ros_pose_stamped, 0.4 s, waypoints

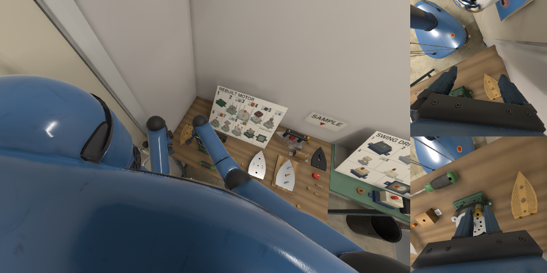R 413 201 105, 0 0 -100, 19 98 0, 27. L 299 351 157, 1 0 -100, 61 79 0, 94. Base. Camera 88 27 903, 41 19 -89, 42 -91 0
right_pose: {position: {x: 0.4135, y: 0.2010, z: 0.1048}, orientation: {x: -0.096, y: -0.995, z: 0.000, w: 0.000}}
right_gripper: {position: 0.0270}
left_pose: {position: {x: 0.2987, y: 0.3514, z: 0.1568}, orientation: {x: 0.323, y: 0.947, z: 0.000, w: 0.003}}
left_gripper: {position: 0.0938}
base: {forward: 0.0000, left: 0.0000, turn_left: 0.000}

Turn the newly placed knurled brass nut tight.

right_pose: {position: {x: 0.4131, y: 0.2008, z: 0.1048}, orientation: {x: 0.375, y: -0.927, z: 0.000, w: 0.000}}
left_pose: {position: {x: 0.2985, y: 0.3512, z: 0.1568}, orientation: {x: 0.323, y: 0.946, z: 0.000, w: 0.003}}
base: {forward: 0.0000, left: 0.0001, turn_left: 0.000}
